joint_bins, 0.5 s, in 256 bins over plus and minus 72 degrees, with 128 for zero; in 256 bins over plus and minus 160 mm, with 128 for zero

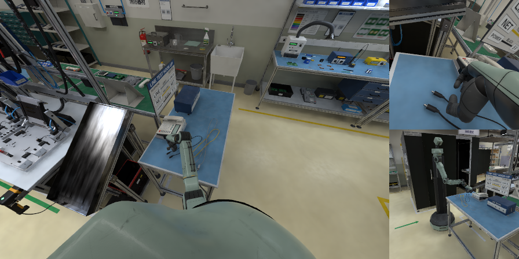R joints -49 18 83 22 -70 -23, 398 516 46, -13 5 -99, 29 96 1, 9, tips 22 36 129, 24 77 130, 8 52 89, -13 49 80. Torso joints 780. Base. Head 39 49. Camera 91 49 877, 51 41 -76, 62 -78 0

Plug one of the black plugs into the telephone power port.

128 127 118 131 137 121 22 128 128 128 128 128 128 128 128 128 128 128 128 128 128 128 128 128 128
